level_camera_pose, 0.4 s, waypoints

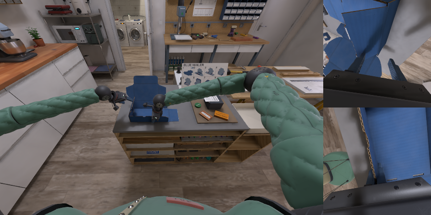R -64 652 508, -26 96 0, -1 -1 100, 3. L -259 544 609, 38 77 52, -91 39 9, 66. Base. Camera 1430, 0 71 71, 100 0 0
R484663377474596500499499600003 L435636402538577552409539509066 B500500500

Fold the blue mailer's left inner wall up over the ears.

R484665377474597499498500600000 L445644402531578555408538497066
